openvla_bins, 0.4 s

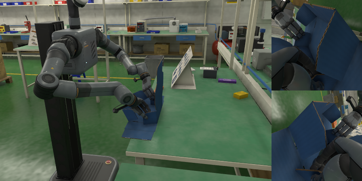R 52 142 1273, 61 75 24, 5 -35 94, 3, tips 13 35 122, 24 53 123, 6 56 124, -14 59 120. L 115 46 1515, 60 79 13, 26 -34 91, 2, tips 18 -38 123, 24 -57 125, 6 -56 124, -14 -58 119. Base. Camera 1413, -2 -94 -35

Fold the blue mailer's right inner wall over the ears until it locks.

128 128 128 128 128 128 103 131 113 129 130 146 129 128 142 128 126 143 129 128 128 128 128 128 128 100 127 145 129 130 114 128 128 115 128 126 112 129 128 128 128
